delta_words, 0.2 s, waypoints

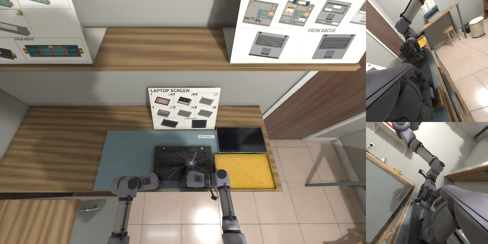R -5 863 36, -63 78 1, -78 -63 6, 9, tips 15 29 108, 22 62 110, 5 45 63, -12 43 56, -28 41 51. L -157 881 25, 7 100 0, -98 7 -19, 9, tips 15 -28 108, 22 -61 109, 5 -44 70, -11 -40 62, -27 -38 56. Base. Head 0 64. Camera 917, 0 90 43, 100 0 0

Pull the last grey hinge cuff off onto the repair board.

R left 2 down 5 near 1 tipleft 1 close 9t503524488i498476483m500500500r500500500l500500500 L left 1 up 5 close 9t505473486i498525482m500500497r500500498l500500498 B500500500
